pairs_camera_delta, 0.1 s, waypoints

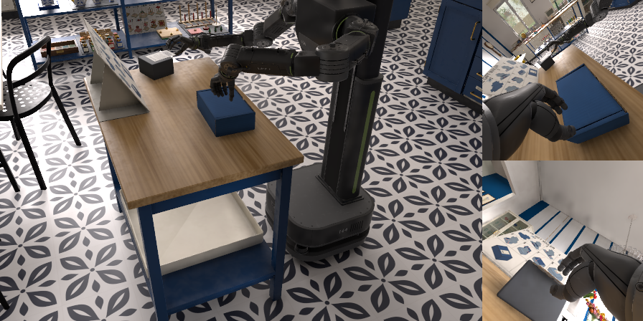R -314 -501 2037, -67 70 -25, -31 -57 -76, 26, tips 13 20 105, 17 58 105, 4 58 105, -11 59 102, -23 61 92. L -46 -223 1523, 9 77 63, 52 50 -69, 30, tips 12 -18 105, 18 -60 105, 3 -61 105, -11 -61 102, -23 -63 91. Base. Camera 1651, 0 -81 -59

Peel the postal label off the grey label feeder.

R: position x=-15 y=+10 z=-9 rotation rx=+0.3 ry=+0.7 rz=+0.0 grip=-1 thumb thumb_x=+0 thumb_y=+0 thumb_z=-1 index index_x=+0 index_y=+0 index_z=+0 middle middle_x=+0 middle_y=+0 middle_z=+0 little little_x=+0 little_y=+0 little_z=+0 | L: position x=+0 y=+0 z=+1 rotation rx=+0.1 ry=+0.0 rz=+0.0 grip=+1 thumb thumb_x=-1 thumb_y=+0 thumb_z=-1 middle middle_x=+0 middle_y=+1 middle_z=+0 ring ring_x=+0 ring_y=+0 ring_z=+0 | base forward=+0 left=-1 turn_left=+0.0
